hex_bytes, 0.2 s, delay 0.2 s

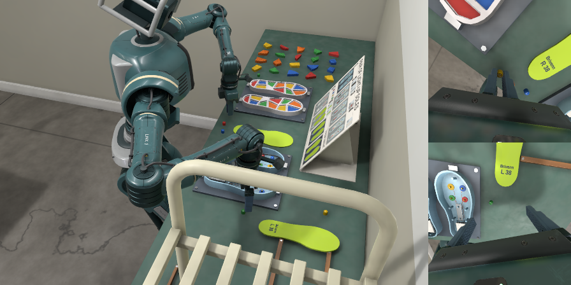R 74 877 799, -1 100 0, 4 0 -100, 110. L 41 975 1343, 0 100 0, 21 -1 -98, 13. Base. Camera 1850, -2 65 76, 100 2 0

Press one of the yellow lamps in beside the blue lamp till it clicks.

800800800800800800000871A2F7CA800800800FFF800800800
